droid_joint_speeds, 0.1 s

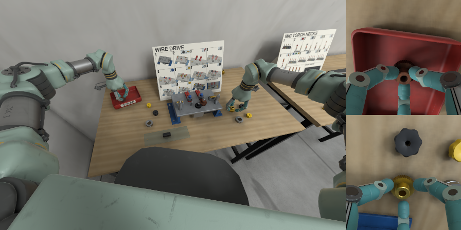R joints 92 37 -109 75 -109 87 13, 587 -279 25, 0 0 -100, -100 3 0, 34, tips 0 -25 147, 22 13 147, -22 13 147. L joints 88 48 -101 68 -114 93 65, 578 400 28, 0 0 -100, 30 95 0, 16, tips 0 17 145, 14 -7 145, -13 -6 144. Torso joints 314. Base. Camera 100 10 540, 59 8 -80, 14 -99 0

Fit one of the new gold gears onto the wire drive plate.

[0.00, 0.00, 0.00, 0.00, 0.00, 0.00, 0.00, 0.76, 0.000, 0.000, 0.000, 0.000, 0.000, 0.000, 0.000, 0.000, 0.000, 0.00, 0.00, 0.00, 0.00, 0.00, 0.00, 0.00, 0.99, 0.000, 0.000, 0.000, 0.000, 0.000, 0.000, 0.000, 0.000, 0.000, 0.000, 0.000, 0.000, 0.00]
